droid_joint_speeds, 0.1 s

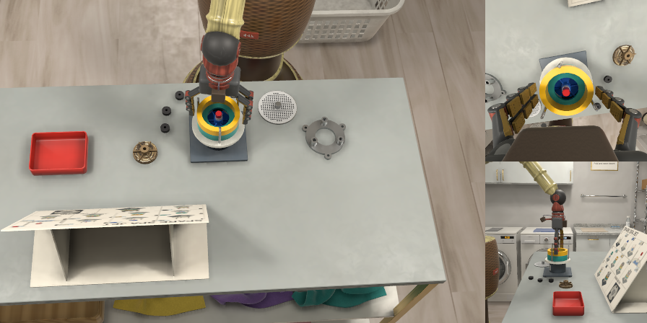R joints 3 13 34 92 0 41 -8, 578 -31 125, 0 0 -100, 8 -100 0, 121. Torso joints 260. Base. Camera 1419 79 1522, -46 -2 -89, -14 99 5

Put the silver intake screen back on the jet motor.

[0.00, -0.16, -0.10, 0.04, -0.01, 0.23, -0.04, 0.08, 0.000, 0.000, 0.000, 0.00]
